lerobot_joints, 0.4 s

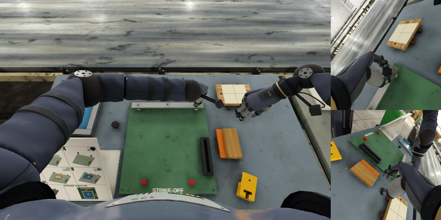R joints 44 67 -61 95 110 -71 -85, 425 -308 143, 0 0 -100, -18 98 0, 35, tips 15 22 124, 24 72 125, 6 72 125, -10 40 66, -21 39 59. L joints 65 2 -100 76 32 -54 67, 528 -134 81, 1 -1 -100, -88 48 -1, 26, tips 15 -27 124, 24 -68 125, 6 -69 125, -10 -43 56, -22 -41 51. Torso joints 860. Base. Head 2 60. Camera 117 2 704, 50 2 -87, 3 -100 0
{"right_j1.pos": 44.2, "right_j2.pos": 66.8, "right_j3.pos": -61.3, "right_j4.pos": 94.8, "right_j5.pos": 110.1, "right_j6.pos": -70.8, "right_j7.pos": -85.4, "right_grip.pos": 36, "right_thumb_x.pos": 14.8, "right_thumb_y.pos": 21.9, "right_thumb_z.pos": 124.0, "right_index_x.pos": 24.2, "right_index_y.pos": 71.8, "right_index_z.pos": 125.3, "right_middle_x.pos": 6.2, "right_middle_y.pos": 71.9, "right_middle_z.pos": 125.3, "right_ring_x.pos": -9.8, "right_ring_y.pos": 40.1, "right_ring_z.pos": 65.9, "right_little_x.pos": -21.4, "right_little_y.pos": 38.9, "right_little_z.pos": 59.4, "left_j1.pos": 64.8, "left_j2.pos": 2.3, "left_j3.pos": -100.0, "left_j4.pos": 76.0, "left_j5.pos": 31.7, "left_j6.pos": -53.8, "left_j7.pos": 66.7, "left_grip.pos": 27, "left_thumb_x.pos": 15.1, "left_thumb_y.pos": -27.5, "left_thumb_z.pos": 124.1, "left_index_x.pos": 24.4, "left_index_y.pos": -68.3, "left_index_z.pos": 124.9, "left_middle_x.pos": 6.3, "left_middle_y.pos": -68.6, "left_middle_z.pos": 125.3, "left_ring_x.pos": -9.9, "left_ring_y.pos": -42.5, "left_ring_z.pos": 55.9, "left_little_x.pos": -21.6, "left_little_y.pos": -41.5, "left_little_z.pos": 50.9, "t1.pos": 859.7, "forward.pos": 0.0, "left.pos": 0.0, "turn_left.pos": 0.0, "pan.pos": 1.9, "tilt.pos": 59.9}

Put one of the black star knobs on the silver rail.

{"right_j1.pos": 44.2, "right_j2.pos": 66.8, "right_j3.pos": -61.3, "right_j4.pos": 94.8, "right_j5.pos": 110.1, "right_j6.pos": -70.8, "right_j7.pos": -85.4, "right_grip.pos": 36, "right_thumb_x.pos": 14.7, "right_thumb_y.pos": 21.5, "right_thumb_z.pos": 123.9, "right_index_x.pos": 24.2, "right_index_y.pos": 72.2, "right_index_z.pos": 125.2, "right_middle_x.pos": 6.1, "right_middle_y.pos": 72.3, "right_middle_z.pos": 125.1, "right_ring_x.pos": -9.9, "right_ring_y.pos": 40.1, "right_ring_z.pos": 65.8, "right_little_x.pos": -20.8, "right_little_y.pos": 38.9, "right_little_z.pos": 58.9, "left_j1.pos": 63.9, "left_j2.pos": 1.9, "left_j3.pos": -100.2, "left_j4.pos": 74.7, "left_j5.pos": 30.8, "left_j6.pos": -52.9, "left_j7.pos": 66.8, "left_grip.pos": 12, "left_thumb_x.pos": 16.8, "left_thumb_y.pos": -49.3, "left_thumb_z.pos": 117.0, "left_index_x.pos": 22.8, "left_index_y.pos": -58.5, "left_index_z.pos": 122.3, "left_middle_x.pos": 5.7, "left_middle_y.pos": -57.3, "left_middle_z.pos": 121.3, "left_ring_x.pos": -10.3, "left_ring_y.pos": -42.0, "left_ring_z.pos": 56.0, "left_little_x.pos": -21.1, "left_little_y.pos": -41.1, "left_little_z.pos": 51.8, "t1.pos": 859.7, "forward.pos": 0.0, "left.pos": 0.0, "turn_left.pos": 0.0, "pan.pos": 1.7, "tilt.pos": 59.8}
